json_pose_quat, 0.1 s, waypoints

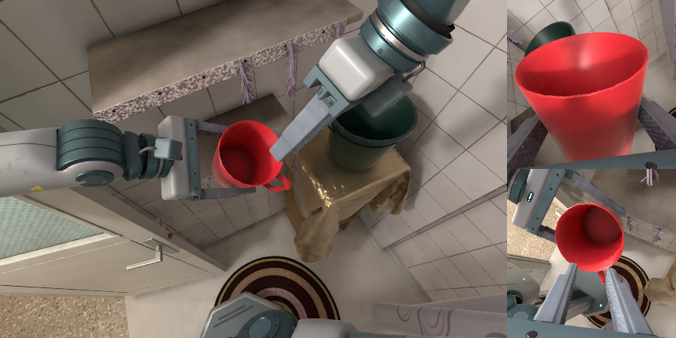R 314 -392 538, 20 47 -86, 33 -86 -39, 40. L 390 -332 423, 1 -74 -68, -89 30 -35, 104. Camera 139 -286 824, 49 -12 -86, -41 -91 -10
{"right": {"position": [0.314, -0.392, 0.538], "rotation": [0.224, -0.955, -0.140, -0.136], "gripper": 0.040}, "left": {"position": [0.390, -0.332, 0.423], "rotation": [0.205, 0.479, -0.780, 0.347], "gripper": 0.104}}

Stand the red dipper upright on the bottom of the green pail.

{"right": {"position": [0.326, -0.368, 0.553], "rotation": [0.113, -0.947, -0.205, -0.219]}, "left": {"position": [0.390, -0.333, 0.424], "rotation": [0.204, 0.478, -0.780, 0.349], "gripper": 0.101}}
